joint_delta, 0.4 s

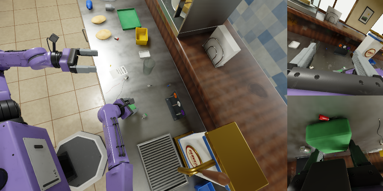R joints 120 8 62 99 53 68 74, 563 54 27, 66 9 -75, -14 99 0, 68. L joints 145 104 60 142 59 38 37, 480 252 255, 89 -44 -7, -41 -87 28, 94. Torso joints 661. Base. Camera 427 -116 773, 28 23 -93, 85 -52 12

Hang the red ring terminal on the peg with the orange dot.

R527513501571485520546500 L500500500500501500500500 B500500500
